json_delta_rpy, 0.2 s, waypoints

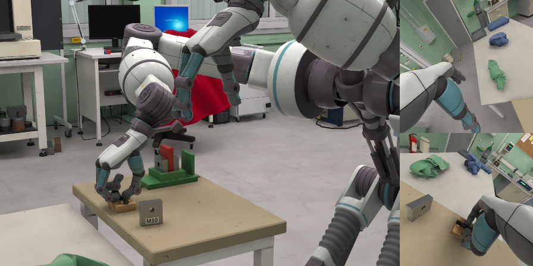R 754 -266 19, 1 0 -100, 95 -31 1, 0, tips 24 43 133, 27 71 135, 8 54 93. L 859 109 320, 0 0 -100, -100 0 0, 119, tips 22 14 152, 30 -130 154, 6 -130 154. Camera 1656 807 524, -72 -65 -24, -67 74 0

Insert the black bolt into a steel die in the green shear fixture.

{"right": {"position": {"x": -0.4, "y": -0.7, "z": -2.7}, "rotation": {"roll": -0.1, "pitch": 0.2, "yaw": 0.0}, "thumb": {"thumb_x": 1.0, "thumb_y": 3.6, "thumb_z": -2.0}, "index": {"index_x": 0.4, "index_y": -1.7, "index_z": -0.4}, "middle": {"middle_x": 0.0, "middle_y": -1.0, "middle_z": -4.0}}, "left": {"position": {"x": 0.5, "y": -0.2, "z": -0.4}}}
